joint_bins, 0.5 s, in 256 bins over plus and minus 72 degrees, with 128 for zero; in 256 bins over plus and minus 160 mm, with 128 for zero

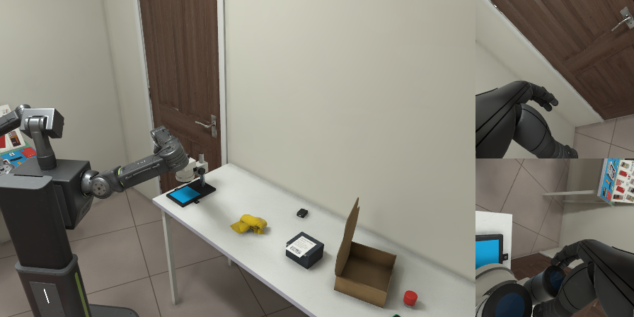R joints -12 112 18 120 97 -46 -56, 493 -341 265, 56 -43 -70, 23 90 -37, 59, tips 12 4 105, 20 75 106, 6 75 106, -9 34 55, -18 33 50. L joints 108 69 -75 123 72 -73 48, 503 232 383, 33 -7 -94, -93 16 -34, 64, tips 12 -1 105, 20 -78 105, 5 -78 106, -8 -33 55, -18 -33 49. Torso joints 685. Base. Camera -1155 -903 1156, 88 11 -47, 12 -99 0

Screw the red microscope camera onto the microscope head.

170 114 113 127 136 100 126 212 128 128 128 128 128 128 128 128 128 128 128 128 128 128 128 128 128 128 128 128 128 128 204 128 128 128 128 128 128 128 128 128 128 128 128 128 128 128 127 128 128 128
